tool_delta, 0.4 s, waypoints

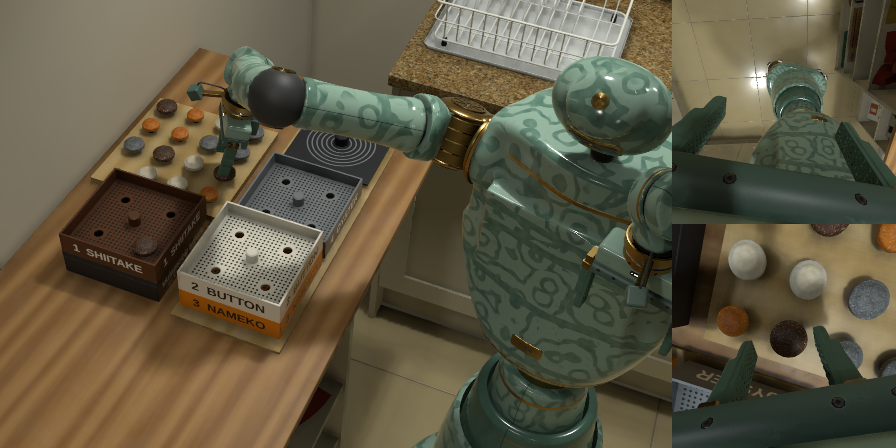R -163 1255 1424, -26 97 -4, -14 0 99, 58. L 411 950 790, 0 100 0, -79 0 62, 110. Base. Camera 1327, 3 71 71, 100 -5 0

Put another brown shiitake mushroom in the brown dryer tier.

R490503530500500499500 L500500500 B500500500
